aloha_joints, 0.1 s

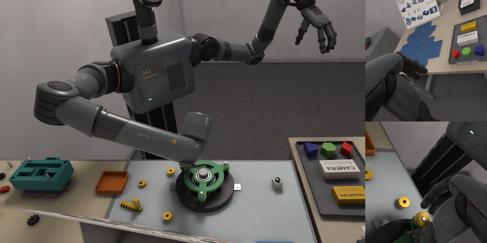R joints 98 59 -105 99 -45 87 50, 400 -106 75, 1 0 -100, -99 10 -1, 37, tips 17 20 124, 26 73 124, 6 74 124, -13 40 66. L joints -1 64 56 123 80 -113 11, 371 504 281, 0 0 -100, -100 0 0, 96, tips 17 13 122, 29 -106 123, 6 -107 125, -18 -107 121. Torso joints 589. Base. Camera 941 -355 663, -73 36 -58, 52 85 -12
[-0.019, 1.110, 0.978, 2.150, 1.400, -1.974, 0.197, 1.00, 0.017, 0.013, 0.122, 0.029, -0.106, 0.123, 0.006, -0.107, 0.125, -0.018, -0.107, 0.121, 1.710, 1.033, -1.841, 1.726, -0.780, 1.510, 0.881, 0.38, 0.017, 0.020, 0.124, 0.026, 0.073, 0.124, 0.006, 0.074, 0.124, -0.013, 0.040, 0.066, 0.589, 0.000, 0.000, 0.000]

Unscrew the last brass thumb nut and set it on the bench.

[-0.019, 1.110, 0.979, 2.150, 1.399, -1.974, 0.196, 1.00, 0.017, 0.013, 0.122, 0.029, -0.106, 0.123, 0.006, -0.107, 0.125, -0.018, -0.107, 0.121, 1.671, 1.186, -1.846, 1.819, -0.701, 1.293, 1.177, 0.38, 0.017, 0.020, 0.124, 0.026, 0.073, 0.124, 0.006, 0.074, 0.124, -0.013, 0.040, 0.066, 0.589, 0.000, 0.000, 0.000]
